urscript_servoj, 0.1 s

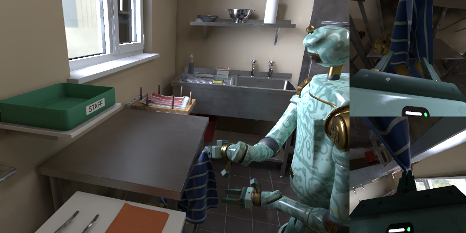R joints 39 -16 -59 84 10 -158 -27, 497 -23 913, 66 -67 -35, 74 66 14, 2. L joints 0 0 -51 79 -85 -52 110, 403 -24 691, 97 -13 -20, -15 -98 -10, 73. Torso joints 277. Base. Camera 408 964 1413, 23 -91 -34, -97 -25 3
servoj([0.6808, -0.2710, -1.0336, 1.4727, 0.1760, -2.7542, -0.4760]) # right
rq_move(250) # right
servoj([-0.0030, -0.0007, -0.8935, 1.3784, -1.4922, -0.9041, 1.9257]) # left
rq_move(85) # left
set_torso([0.277])
set_base([0.000, 0.000, 0.0000])

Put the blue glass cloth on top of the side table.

rq_move(244) # right
servoj([0.0074, -0.0285, -0.8900, 1.3138, -1.4799, -0.8930, 1.9467]) # left
